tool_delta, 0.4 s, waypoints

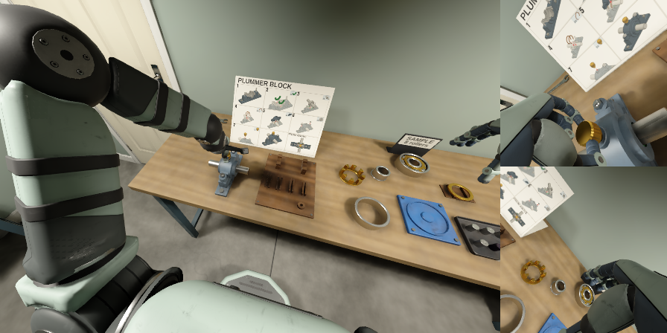R 441 253 219, 0 100 0, 25 0 97, 81, tips 13 -10 103, 18 89 104, 3 90 105, -11 90 102. L -90 476 424, 0 100 -1, 5 -1 -100, 12, tips 15 -22 91, 15 -57 92, 5 -37 55, -8 -34 49. Base. Head 14 52. Camera 597, 0 79 62, 100 0 0

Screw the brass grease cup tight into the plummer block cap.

R501500500 L501499499500500556488t501482491i503520489m500499498r500499499 B500500500
